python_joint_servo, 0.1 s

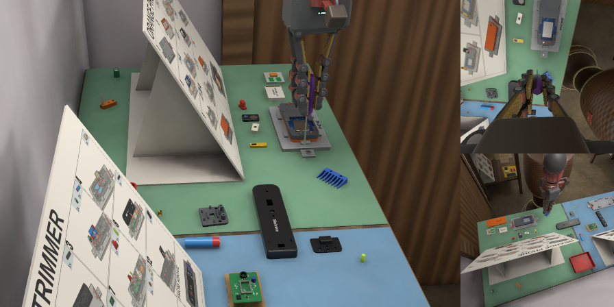R joints 35 6 34 107 -1 33 60, 404 -268 936, -1 0 -100, -100 8 1, 15. Torso joints 243. Base. Camera 839 571 1418, -29 -80 -53, -94 33 2
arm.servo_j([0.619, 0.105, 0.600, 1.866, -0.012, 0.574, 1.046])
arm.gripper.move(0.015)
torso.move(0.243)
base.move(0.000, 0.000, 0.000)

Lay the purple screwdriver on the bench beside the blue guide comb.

arm.servo_j([0.595, 0.135, 0.630, 1.862, 0.004, 0.516, 1.196])
arm.gripper.move(0.012)
